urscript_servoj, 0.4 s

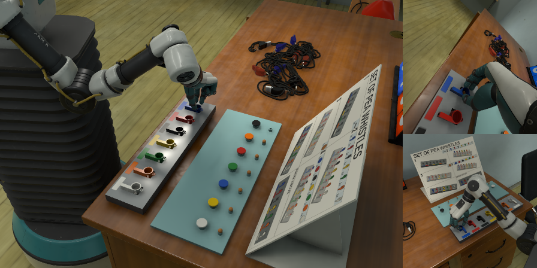R joints 28 -4 103 33 -107 -52, 501 -100 52, 1 3 -100, 36 93 4, 14, tips 15 32 124, 24 61 125, 7 62 125, -10 41 63, -22 39 57. Torso joints 282. Camera 570 -971 701, -5 75 -66, 100 7 0
servoj([0.4937, -0.0781, 1.8058, 0.5784, -1.8674, -0.9095])
rq_move(218)
set_thumb([0.015, 0.032, 0.124])
set_index([0.024, 0.061, 0.125])
set_middle([0.007, 0.062, 0.125])
set_ring([-0.010, 0.041, 0.063])
set_little([-0.022, 0.039, 0.057])
set_torso([0.282])

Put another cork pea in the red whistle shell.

servoj([0.5704, -0.0192, 1.7114, 0.5890, -1.7911, -0.8304])
rq_move(212)
set_index([0.024, 0.063, 0.125])
set_ring([-0.010, 0.041, 0.066])
set_little([-0.022, 0.039, 0.059])
